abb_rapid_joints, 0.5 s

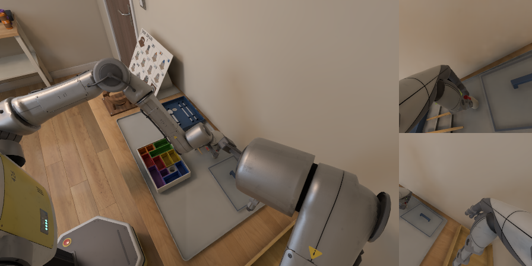R joints 78 71 -29 84 -106 99 -155, 643 -341 389, 0 0 -100, 100 0 0, 104, tips 9 -10 133, 25 112 135, 7 113 135, -11 113 131. L joints 109 20 -124 83 72 -50 113, 772 -24 59, 4 1 -100, -97 -24 -4, 2, tips 16 -37 135, 17 -64 136, 7 -47 80, -11 -43 71. Torso joints 620. Base. Camera 386 -401 802, 39 52 -76, 84 -54 6
T_ROB_R: MoveAbsJ [78.3,70.8,-29.1,84.3,-105.8,99.0,-154.7], vmax, fine, tool0;
T_ROB_R: g_MoveTo 103.7;
T_ROB_R: Set_thumb [8.8,-10.0,133.1];
T_ROB_R: Set_index [24.9,112.2,134.9];
T_ROB_R: Set_middle [6.5,112.7,135.3];
T_ROB_R: Set_ring [-11.4,113.1,131.3];
T_ROB_L: MoveAbsJ [109.4,19.7,-124.2,82.5,71.9,-49.7,113.5], vmax, fine, tool0;
T_ROB_L: g_MoveTo 2.2;
T_ROB_L: Set_thumb [16.3,-37.3,135.1];
T_ROB_L: Set_index [17.1,-64.0,136.5];
T_ROB_L: Set_middle [6.9,-47.3,79.9];
T_ROB_L: Set_ring [-10.8,-43.5,70.9];
Set_torso [619.6];
Set_base [0.0,0.0,0.0];

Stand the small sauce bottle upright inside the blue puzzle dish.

T_ROB_R: MoveAbsJ [78.4,70.8,-29.2,84.3,-105.8,99.2,-154.7], vmax, fine, tool0;
T_ROB_L: MoveAbsJ [116.2,29.8,-124.3,101.9,62.0,-46.4,115.4], vmax, fine, tool0;
T_ROB_L: g_MoveTo 0.0;
T_ROB_L: Set_thumb [18.8,-65.6,122.9];
T_ROB_L: Set_index [22.3,-36.3,122.5];
T_ROB_L: Set_middle [7.0,-47.4,73.9];
T_ROB_L: Set_ring [-10.7,-43.5,65.2];
Set_base [-0.1,-0.1,0.0];
